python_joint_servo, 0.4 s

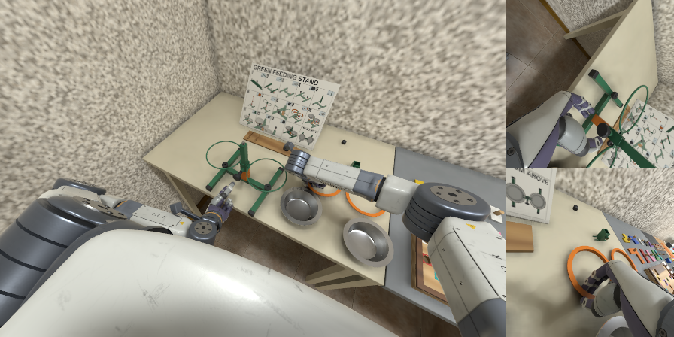R joints 69 7 -102 78 42 -94 128, 561 -30 867, 0 0 -100, 66 -75 0, 10, tips 15 32 125, 25 56 126, 7 57 126, -10 40 66, -21 39 60. L joints 11 58 -79 137 -36 -87 -111, 371 237 944, 100 -9 0, -4 -42 91, 46, tips 15 -17 125, 24 -77 126, 7 -77 125, -9 -40 66, -22 -39 60. Torso joints 791. Base. Head 24 54. Camera 117 30 1494, 54 24 -81, 41 -91 0
right.servo_j([1.208, 0.128, -1.782, 1.355, 0.735, -1.645, 2.237])
right.gripper.move(0.010)
right.move_thumb(0.015, 0.032, 0.125)
right.move_index(0.025, 0.056, 0.126)
right.move_middle(0.007, 0.057, 0.126)
right.move_ring(-0.010, 0.040, 0.066)
right.move_little(-0.021, 0.039, 0.060)
left.servo_j([0.194, 1.021, -1.372, 2.391, -0.624, -1.523, -1.945])
left.gripper.move(0.046)
left.move_thumb(0.015, -0.017, 0.125)
left.move_index(0.024, -0.077, 0.126)
left.move_middle(0.007, -0.077, 0.125)
left.move_ring(-0.009, -0.040, 0.066)
left.move_little(-0.022, -0.039, 0.060)
torso.move(0.791)
base.move(0.000, 0.000, 0.000)
head.move(0.423, 0.938)

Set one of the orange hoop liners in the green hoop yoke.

right.gripper.move(0.000)
right.move_thumb(0.017, 0.051, 0.119)
right.move_index(0.022, 0.048, 0.123)
right.move_middle(0.006, 0.049, 0.122)
right.move_ring(-0.010, 0.040, 0.063)
right.move_little(-0.021, 0.039, 0.058)
left.move_thumb(0.015, -0.016, 0.124)
left.move_middle(0.007, -0.078, 0.125)
left.move_little(-0.021, -0.039, 0.060)
